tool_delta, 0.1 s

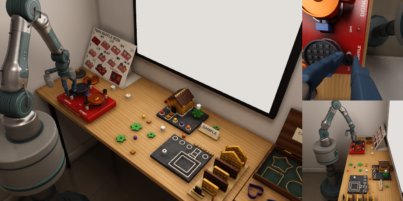R -493 1037 1348, 0 100 -2, -82 -1 -58, 25. Base. Camera 1139, 0 63 77, 100 0 0

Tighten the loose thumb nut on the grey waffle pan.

R494499500501499552485 B500500500
